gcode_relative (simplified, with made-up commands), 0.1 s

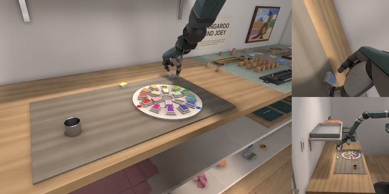R 728 -159 37, 12 -36 -92, 97 22 4, 24, tips 15 20 124, 15 74 125, 6 43 72. Base. Camera 134 352 318, 74 -46 -48, -51 -86 4

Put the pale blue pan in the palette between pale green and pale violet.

G91 G1 X-0.7 Y0.4 Z0.8 A6.1 B0.4 C-7.4 S24.2
